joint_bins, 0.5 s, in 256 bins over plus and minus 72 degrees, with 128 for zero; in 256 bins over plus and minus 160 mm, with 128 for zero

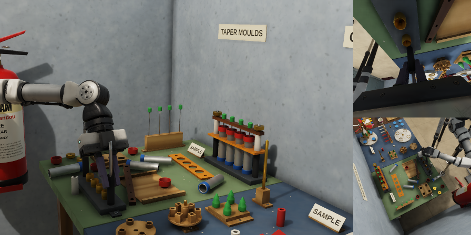R joints -56 83 94 135 76 69 46, 508 -170 874, -27 -45 -85, 85 -52 0, 17. Torso joints 622. Base. Camera -181 -710 1237, 86 46 -23, 48 -88 3

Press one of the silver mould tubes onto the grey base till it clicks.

128 128 128 128 128 128 128 74 128 128 128 128
